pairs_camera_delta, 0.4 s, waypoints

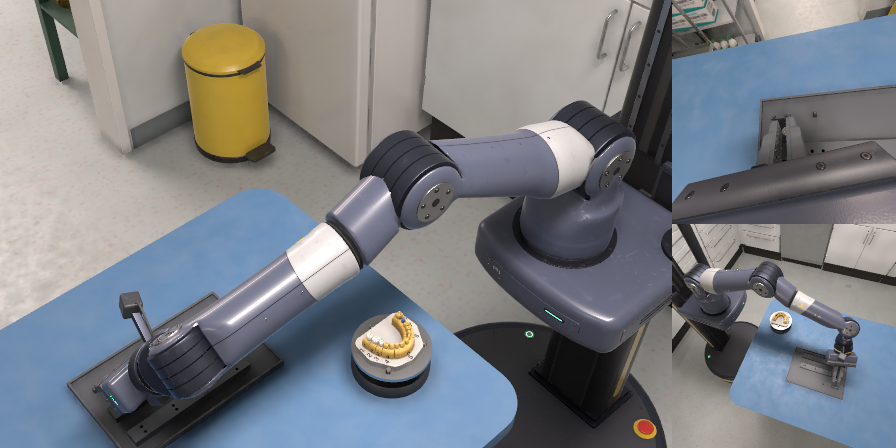R -292 204 1217, -55 22 81, 60 -57 56, 9. Base. Camera 1061, 0 -70 -72

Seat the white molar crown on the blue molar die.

position x=+59 y=-38 z=-23 rotation rx=-1.8 ry=+4.5 rz=+2.8 grip=-2 | base forward=+0 left=+0 turn_left=+0.0
